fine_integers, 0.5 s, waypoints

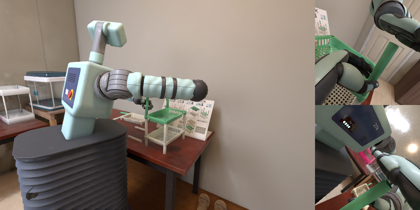R 344 -40 904, -35 32 -88, -65 59 47, 25, tips 47 87 62, 22 120 82, 4 129 86. L 376 -50 866, -52 -80 -30, -84 54 4, 12, tips 13 -25 104, 20 -50 106, 6 -50 105. Base. Camera -164 -785 1109, 63 74 -24, 76 -64 2
34408,-4014,90442,11591,-26248,-6628,2461,4690,8734,6239,2222,12031,8172,390,12880,8594,37650,-5016,86617,9562,-16763,6423,1245,1328,-2500,10450,1984,-5018,10579,573,-4992,10534,0,0,0

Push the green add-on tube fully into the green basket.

34414,-3990,89890,11626,-26230,-6614,2492,4696,8683,6276,2221,12025,8179,375,12961,8518,37438,-4853,86354,9374,-16940,6739,7,1362,-3913,9950,1862,-4309,10355,477,-4400,10238,-16,4,0
